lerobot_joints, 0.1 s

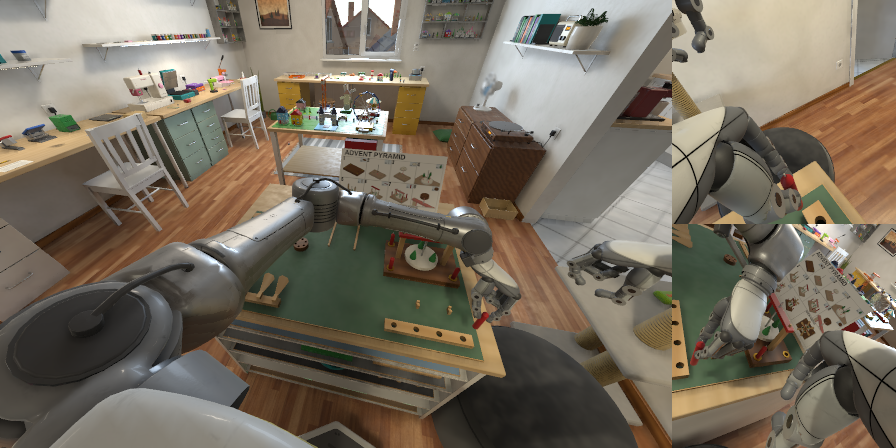R joints 76 84 -76 115 107 -44 -17, 603 -303 240, 0 0 -100, 52 85 0, 6, tips 17 35 123, 18 67 124, 7 47 80, -11 44 71. L joints 74 23 -73 92 98 -53 -3, 530 -159 121, -34 -3 -94, -11 99 1, 2, tips 16 -37 134, 17 -62 135, 7 -48 68, -11 -46 60. Torso joints 721. Base. Camera 130 37 647, 66 35 -66, 47 -88 0
{"right_j1.pos": 75.5, "right_j2.pos": 84.5, "right_j3.pos": -75.9, "right_j4.pos": 115.2, "right_j5.pos": 107.4, "right_j6.pos": -44.5, "right_j7.pos": -17.3, "right_grip.pos": 6, "right_thumb_x.pos": 17.0, "right_thumb_y.pos": 34.7, "right_thumb_z.pos": 122.7, "right_index_x.pos": 18.2, "right_index_y.pos": 67.3, "right_index_z.pos": 123.9, "right_middle_x.pos": 7.0, "right_middle_y.pos": 47.2, "right_middle_z.pos": 80.2, "right_ring_x.pos": -10.7, "right_ring_y.pos": 43.6, "right_ring_z.pos": 71.3, "left_j1.pos": 73.7, "left_j2.pos": 22.8, "left_j3.pos": -72.9, "left_j4.pos": 91.9, "left_j5.pos": 97.6, "left_j6.pos": -52.6, "left_j7.pos": -2.7, "left_grip.pos": 2, "left_thumb_x.pos": 16.4, "left_thumb_y.pos": -37.1, "left_thumb_z.pos": 133.9, "left_index_x.pos": 17.2, "left_index_y.pos": -61.8, "left_index_z.pos": 135.1, "left_middle_x.pos": 7.4, "left_middle_y.pos": -48.5, "left_middle_z.pos": 67.7, "left_ring_x.pos": -11.5, "left_ring_y.pos": -46.3, "left_ring_z.pos": 59.9, "t1.pos": 720.6, "forward.pos": 0.0, "left.pos": 0.0, "turn_left.pos": 0.0}

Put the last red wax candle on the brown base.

{"right_j1.pos": 75.6, "right_j2.pos": 84.4, "right_j3.pos": -75.9, "right_j4.pos": 115.3, "right_j5.pos": 107.3, "right_j6.pos": -44.5, "right_j7.pos": -17.2, "right_grip.pos": 6, "right_thumb_x.pos": 17.3, "right_thumb_y.pos": 35.4, "right_thumb_z.pos": 122.7, "right_index_x.pos": 18.3, "right_index_y.pos": 66.4, "right_index_z.pos": 123.8, "right_middle_x.pos": 6.9, "right_middle_y.pos": 47.4, "right_middle_z.pos": 80.5, "right_ring_x.pos": -10.7, "right_ring_y.pos": 43.6, "right_ring_z.pos": 71.4, "left_j1.pos": 76.1, "left_j2.pos": 22.6, "left_j3.pos": -71.8, "left_j4.pos": 88.3, "left_j5.pos": 95.7, "left_j6.pos": -51.5, "left_j7.pos": 4.0, "left_grip.pos": 1, "left_thumb_x.pos": 17.1, "left_thumb_y.pos": -50.5, "left_thumb_z.pos": 129.3, "left_index_x.pos": 19.1, "left_index_y.pos": -49.9, "left_index_z.pos": 130.8, "left_middle_x.pos": 7.3, "left_middle_y.pos": -48.4, "left_middle_z.pos": 68.0, "left_ring_x.pos": -11.6, "left_ring_y.pos": -46.3, "left_ring_z.pos": 59.8, "t1.pos": 720.6, "forward.pos": 0.0, "left.pos": 0.0, "turn_left.pos": 0.0}
